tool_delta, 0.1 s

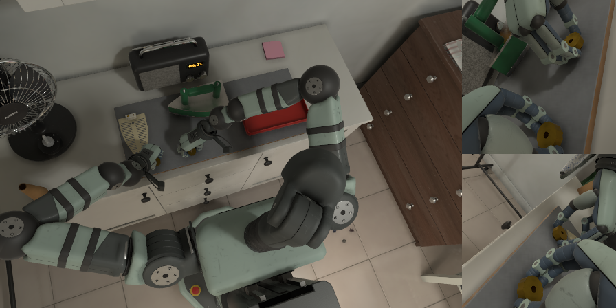R -34 992 347, 1 100 1, -95 1 -33, 20, tips 13 22 104, 20 56 105, 5 55 105, -9 36 47. L -150 991 307, 0 100 0, -29 0 -96, 20, tips 12 -22 104, 20 -56 106, 6 -55 105, -9 -36 47. Base. Camera 1016, 9 94 32, 100 -10 0

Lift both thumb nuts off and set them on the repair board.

R500499502501500500485t501514496i499495499m500495499r500500500 L500499500500500500485t501490498i500507498m500503499r500500501
